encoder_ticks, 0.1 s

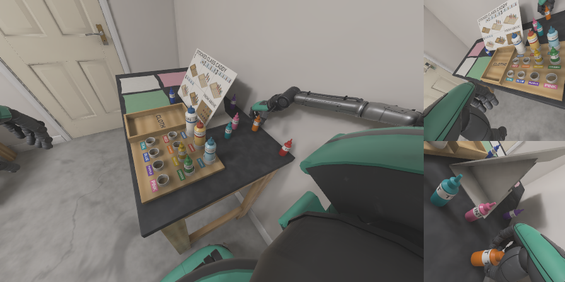R joints 83 99 -94 99 72 -35 1, 446 -580 63, 2 -28 -96, 100 7 0, 25, tips 15 26 124, 21 66 126, 4 65 125, -12 60 121, -27 61 109. L joints 73 57 -46 120 82 -79 11, 462 139 246, 1 0 -100, -71 70 0, 42, tips 15 -18 125, 22 -75 126, 4 -75 125, -12 -75 122, -28 -78 109. Torso joints 251. Base. Head -35 40. Camera 121 -49 485, 55 -43 -71, -56 -82 7
2995,3179,982,3172,2864,1648,2060,25,15,26,124,21,66,126,4,65,125,-12,60,121,-27,61,109,2875,2701,1519,3408,2981,1144,2176,42,15,-18,125,22,-75,126,4,-75,125,-12,-75,122,-28,-78,109,251,0,0,2048,1655,2504

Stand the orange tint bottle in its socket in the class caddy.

3007,3193,1013,3188,2884,1606,2042,10,16,33,123,21,60,125,4,64,125,-13,60,121,-27,61,109,2875,2702,1519,3408,2981,1144,2176,42,15,-19,125,22,-76,126,4,-75,125,-12,-75,122,-28,-78,109,251,0,0,2048,1655,2504
